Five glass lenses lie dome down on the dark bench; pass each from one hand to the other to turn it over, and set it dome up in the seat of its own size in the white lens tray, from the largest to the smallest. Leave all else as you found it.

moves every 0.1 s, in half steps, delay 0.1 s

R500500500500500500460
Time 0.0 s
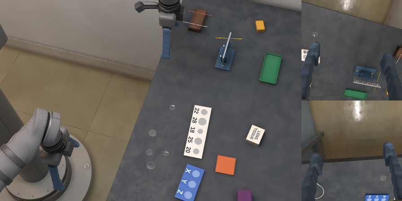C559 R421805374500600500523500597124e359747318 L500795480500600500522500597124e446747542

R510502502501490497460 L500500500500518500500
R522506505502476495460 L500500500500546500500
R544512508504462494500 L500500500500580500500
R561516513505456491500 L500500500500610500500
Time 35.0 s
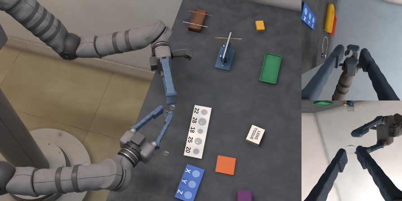C559 R497794414558505581419500558020e375796363 L500796424515497401502400503032e409817495

R510490513526502481500 L500498496
R505496506515502489500
R501498502
hold
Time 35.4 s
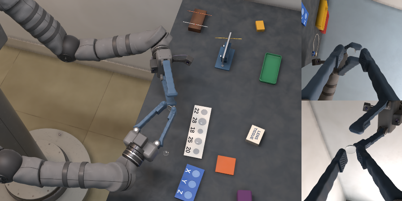C559 R498792416559487580420500559020e377798373 L500796424515491402507401511032e408817493

hold
hold
L503498479498500501500e504494480
L507496459e509490467
L508494452499502503500e510488464
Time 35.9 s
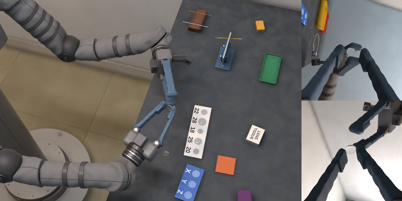C559 R498792416559487580420500560020e377799373 L500796423516491402507401511032e408817493

L506494462
L503498479
L502498486500500500500
hold
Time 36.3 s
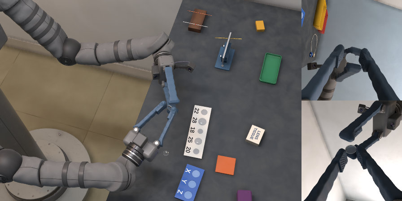C559 R498792416559487580420500560020e377799373 L501795416515490402509401511032e409815488

hold
hold
L500500500500500500486
hold
hold
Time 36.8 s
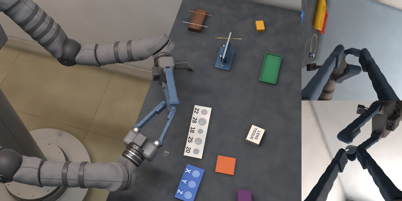C559 R498792416559487580420500560020e377799373 L501795415515490402508401511032e409815487

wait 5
R500500500500500500510
hold
hold
hold
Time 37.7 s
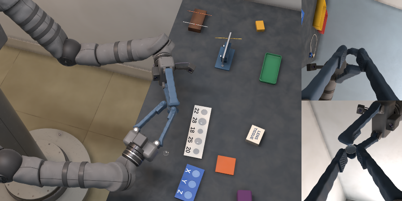C559 R498792416559487580420500560020e377799373 L501795415515490402508401511021e409815487

hold
hold
L502502504
R499500498 L505506511
R497500495499500503500 L510510522507498497500
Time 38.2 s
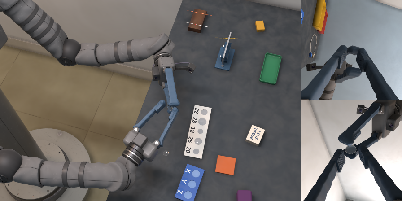C559 R498792416559487580420500560030e377799373 L501795415515490402508401511021e409815487

R493500490495500504500 L515518531521498488500
R491502486489502510500 L514524535533496480500
R486504484484504517500 L514528538540496477500
R482510482477506522500 L511530537542496476500
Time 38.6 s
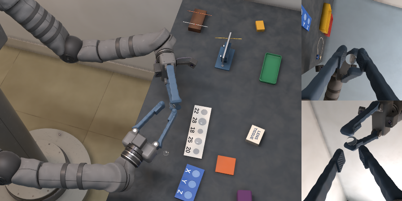C559 R498792415559490580420500560030e376799371 L503797420516498401503400502021e411814491

R478518482475508523500 L511532537542496476500
R478528486474508524500 L511534537541496474500
R480540494474508525500 L510536535541496474500e505500524
R484548503474506525500 L510536535543496475500e503500521
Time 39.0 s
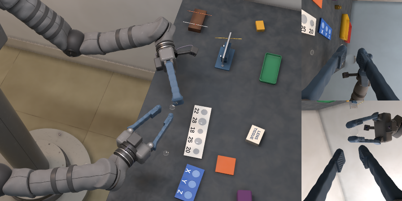C559 R494795412563509577423498563030e370800362 L505803426519519404489403479021e413814498

R490554511474506525500 L509536533543496475500
R493554519474506525500 L511536532543496475500
R498556523473508526500 L510538531542496476500
R499554527473508526500 L510538531542496476500
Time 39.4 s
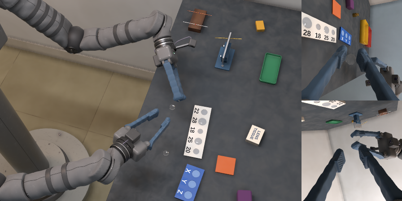C559 R492803413563529572426496567030e369797356 L507809432526539411475414455021e413814501

R504554527474508524500 L510538531542496476500e492506511
R504552527474508524500e532466502 L511538528542496476500e492506506
R504550527474508524500 L512540525542496476500e490506502
R505544524473508526500 L512540525543496475500e488508503
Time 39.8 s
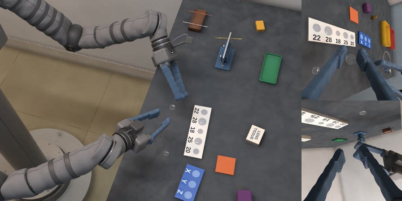C559 R493812418561548563430496571030e373793355 L509815437535554423465432436021e412815504

R504542522473508526500 L514542524543496475500
R505536515473508526500 L515542522542496476500
R504532514473508526500 L518542518542494476500
R505526511473508526500 L518542516541494474500
